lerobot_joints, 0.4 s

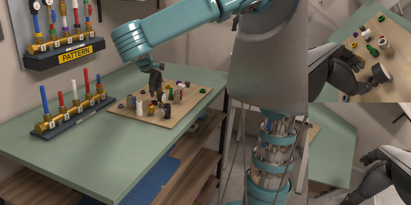R joints 16 39 3 144 38 -110 31, 378 -293 261, 0 0 -100, 100 0 0, 96, tips 15 -12 123, 21 106 124, 4 106 125. L joints 54 56 -77 101 78 -38 -22, 436 206 70, 0 0 -100, -50 86 0, 37, tips 15 -21 124, 21 -73 125, 4 -73 125. Torso joints 376. Base. Camera -410 901 529, 70 -57 -42, -64 -77 -1
{"right_j1.pos": 16.5, "right_j2.pos": 38.6, "right_j3.pos": 2.8, "right_j4.pos": 143.7, "right_j5.pos": 38.5, "right_j6.pos": -109.8, "right_j7.pos": 30.6, "right_grip.pos": 100, "right_thumb_x.pos": 15.0, "right_thumb_y.pos": -12.0, "right_thumb_z.pos": 123.1, "right_index_x.pos": 21.2, "right_index_y.pos": 105.6, "right_index_z.pos": 124.3, "right_middle_x.pos": 4.0, "right_middle_y.pos": 106.3, "right_middle_z.pos": 125.3, "left_j1.pos": 53.8, "left_j2.pos": 56.4, "left_j3.pos": -77.4, "left_j4.pos": 101.0, "left_j5.pos": 77.6, "left_j6.pos": -38.0, "left_j7.pos": -21.8, "left_grip.pos": 39, "left_thumb_x.pos": 14.9, "left_thumb_y.pos": -20.8, "left_thumb_z.pos": 124.4, "left_index_x.pos": 21.3, "left_index_y.pos": -72.7, "left_index_z.pos": 125.5, "left_middle_x.pos": 3.7, "left_middle_y.pos": -72.9, "left_middle_z.pos": 125.0, "t1.pos": 376.4, "forward.pos": 0.0, "left.pos": 0.0, "turn_left.pos": 0.0}

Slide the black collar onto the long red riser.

{"right_j1.pos": 16.7, "right_j2.pos": 38.6, "right_j3.pos": 2.8, "right_j4.pos": 143.7, "right_j5.pos": 38.6, "right_j6.pos": -109.9, "right_j7.pos": 30.7, "right_grip.pos": 100, "right_thumb_x.pos": 15.0, "right_thumb_y.pos": -12.0, "right_thumb_z.pos": 123.1, "right_index_x.pos": 21.2, "right_index_y.pos": 105.6, "right_index_z.pos": 124.3, "right_middle_x.pos": 4.0, "right_middle_y.pos": 106.3, "right_middle_z.pos": 125.3, "left_j1.pos": 50.6, "left_j2.pos": 52.8, "left_j3.pos": -79.2, "left_j4.pos": 94.1, "left_j5.pos": 78.3, "left_j6.pos": -33.0, "left_j7.pos": -26.7, "left_grip.pos": 34, "left_thumb_x.pos": 14.9, "left_thumb_y.pos": -24.8, "left_thumb_z.pos": 124.4, "left_index_x.pos": 21.3, "left_index_y.pos": -69.7, "left_index_z.pos": 125.5, "left_middle_x.pos": 3.7, "left_middle_y.pos": -70.9, "left_middle_z.pos": 124.9, "t1.pos": 375.9, "forward.pos": -0.2, "left.pos": -0.1, "turn_left.pos": 0.0}
